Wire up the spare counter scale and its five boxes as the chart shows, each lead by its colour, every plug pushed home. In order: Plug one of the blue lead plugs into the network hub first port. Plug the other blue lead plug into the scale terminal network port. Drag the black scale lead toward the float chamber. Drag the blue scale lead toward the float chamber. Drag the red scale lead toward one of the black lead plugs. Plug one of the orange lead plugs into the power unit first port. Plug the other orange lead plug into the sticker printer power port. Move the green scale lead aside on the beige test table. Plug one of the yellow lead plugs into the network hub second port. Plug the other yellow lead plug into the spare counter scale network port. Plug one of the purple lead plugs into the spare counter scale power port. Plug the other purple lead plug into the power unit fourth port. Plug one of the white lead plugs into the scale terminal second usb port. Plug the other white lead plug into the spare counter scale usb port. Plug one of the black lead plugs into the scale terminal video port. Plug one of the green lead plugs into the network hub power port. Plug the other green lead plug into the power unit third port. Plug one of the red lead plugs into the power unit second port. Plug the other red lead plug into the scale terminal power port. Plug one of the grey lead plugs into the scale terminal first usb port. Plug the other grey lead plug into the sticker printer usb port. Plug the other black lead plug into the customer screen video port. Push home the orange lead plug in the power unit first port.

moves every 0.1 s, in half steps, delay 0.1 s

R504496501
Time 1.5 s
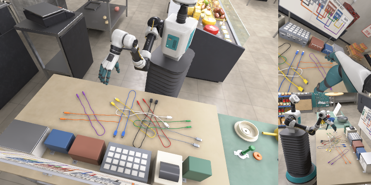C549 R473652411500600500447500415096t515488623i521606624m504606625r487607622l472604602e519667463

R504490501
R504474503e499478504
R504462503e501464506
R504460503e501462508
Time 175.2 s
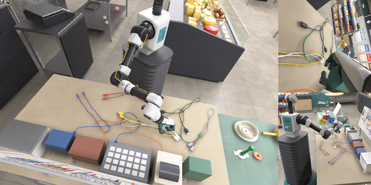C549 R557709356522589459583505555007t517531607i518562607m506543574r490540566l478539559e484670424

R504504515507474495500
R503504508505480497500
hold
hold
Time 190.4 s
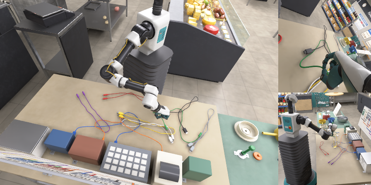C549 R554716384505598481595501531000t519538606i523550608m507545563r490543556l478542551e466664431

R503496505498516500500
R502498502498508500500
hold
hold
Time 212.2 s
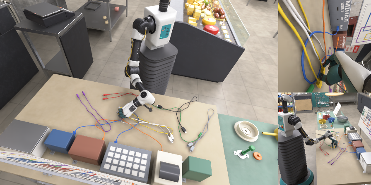C549 R486725396436571530457500410012t514528624i515566626m506543574r490540567l479539560e502698478

Ri501493500
Rt501506500i501492500
Rt500505500i501491499
Rt500505500i501491499
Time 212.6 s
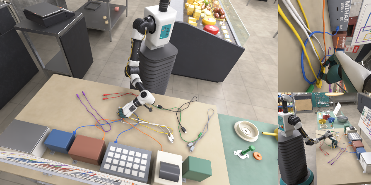C549 R486725395436571530457500410006t515532625i515563627m506543574r490540566l479539560e502698478

R501500504t501506498i502490497m500500499
Rt501514495i503482494m500500497r500500497l500501498
Rt502521493i504476491l501500497
R501498504m500500497r500500497l501501497
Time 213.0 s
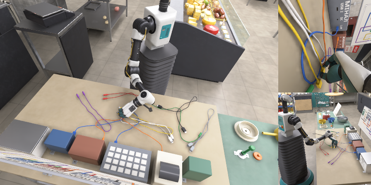C549 R486725395436571530457499410004t515533624i515560626m506543573r490540564l479539558e502698478

R501490504m500500497r500500497l501501497
R501480504m500500497r500500497
R500464502t502518494i503481493m500500497r500500497l500500498
R500454502t501512496i502486495m500500497r500500497l500500498
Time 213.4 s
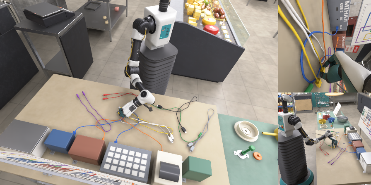C549 R486724396436571530457500410003t515533625i516559627m506544570r490540561l479540555e501698478

R502452502t501511497i502488496m500500497l500500498
R502458502m500500497r500501498l500501498
R502470500m500500497
Rm500501498r499501499l500501499
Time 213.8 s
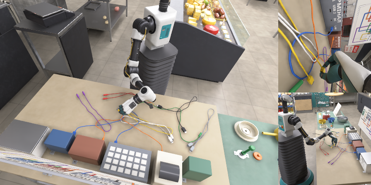C549 R486715396436571530457500410004t514532625i516559626m507544566r491541558l479541552e500696476

hold
R499498504500500502500
Rr500502499
hold
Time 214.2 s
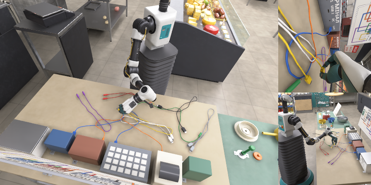C549 R486714396436571530457500410005t514532625i516559626m507545564r490541557l478541552e500696476

hold
hold
hold
hold
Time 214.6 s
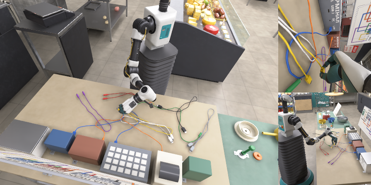C549 R486714396436570530457500410005t514532625i516559626m507545564r490543556l478541552e500696476

hold
B499496498
B497490494
B495482489
B493474484
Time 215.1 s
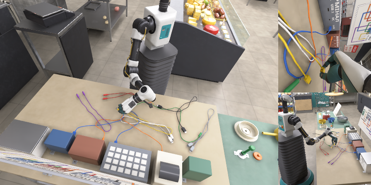C549 R484714396436570531456500410005t514532625i516559626m507545564r490543556l478541552e498696476

B491467480
B490462477
B488458475
B488457474
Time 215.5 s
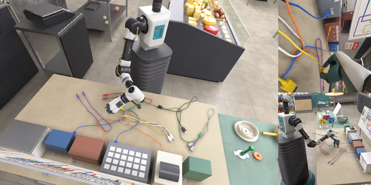C549 R458714396438571535451500413005t514532625i516559626m507545564r490543556l478541552e475696475

B487456473
R504494503 B488457473
B489460475
B490464478
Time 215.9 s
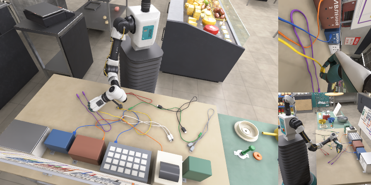C549 R429714400441571540444500417005t514532625i516559626m507545564r490543556l478541552e453696477

B491469481
B493475485
B495483490
B498491495
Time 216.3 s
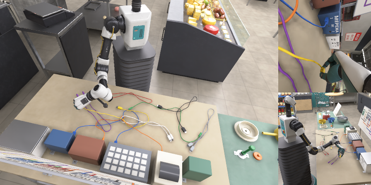C549 R411714403443571542440500420005t514532625i516559626m507545564r490543556l478541552e441696478

hold
hold
hold
hold
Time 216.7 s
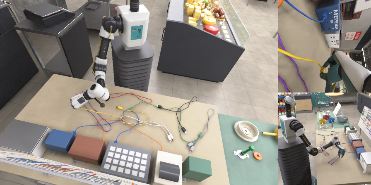C549 R408714403443570543439500420005t514532625i516559626m507545564r490543556l478541552e438696479

hold
hold
hold
hold
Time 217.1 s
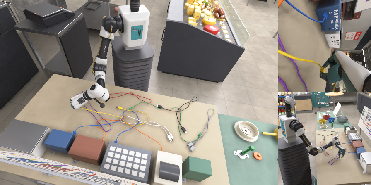C549 R408714403444571543439500420005t514532625i516559626m507545564r490543556l478541552e438696479

Rt503513497i502489497
Rt503514496i502488496
R502496502500492500500t503518494i503483494
R502496502500484500500m500500499
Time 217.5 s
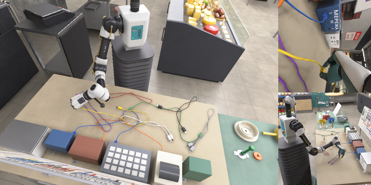C549 R408714403443571543440500420005t515532625i516559627m507545564r490543556l478541552e438697479

R502496502500474500500i503482494l500500499
R502496500500466500500
R502496498500464500500
R501494494500462500500
